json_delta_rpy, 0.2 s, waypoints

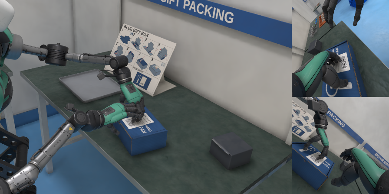R 513 -137 171, 57 25 -78, 72 32 62, 79, tips 15 0 124, 21 94 125, 4 94 125, -13 94 122, -27 94 107. L 560 11 102, -4 8 -100, -45 89 9, 67, tips 15 -7 124, 21 -86 125, 2 -92 125, -12 -87 122, -28 -88 109. Base. Camera 286 -1054 817, 27 83 -49, 96 -28 6

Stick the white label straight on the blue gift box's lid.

{"right": {"position": {"x": 0.3, "y": -0.1, "z": -1.2}, "rotation": {"roll": 0.1, "pitch": 0.1, "yaw": -0.1}, "grip": 0.82, "thumb": {"thumb_x": 0.1, "thumb_y": 0.0, "thumb_z": 0.0}, "index": {"index_x": 0.0, "index_y": 0.2, "index_z": 0.0}, "middle": {"middle_x": 0.0, "middle_y": 0.2, "middle_z": 0.0}, "ring": {"ring_x": 0.0, "ring_y": 0.2, "ring_z": 0.0}, "little": {"little_x": -0.3, "little_y": 1.9, "little_z": -0.2}}, "left": {"position": {"x": -21.3, "y": -1.7, "z": -6.3}, "rotation": {"roll": 0.7, "pitch": 1.4, "yaw": -0.1}, "grip": 0.67, "thumb": {"thumb_x": 0.1, "thumb_y": -0.1, "thumb_z": 0.0}, "index": {"index_x": 0.0, "index_y": -0.1, "index_z": 0.0}, "middle": {"middle_x": 4.0, "middle_y": 5.2, "middle_z": 1.0}, "ring": {"ring_x": 0.0, "ring_y": -0.2, "ring_z": 0.0}, "little": {"little_x": 0.9, "little_y": 1.3, "little_z": 0.1}}, "base": {"forward": 0.3, "left": 0.2, "turn_left": 0.0}}
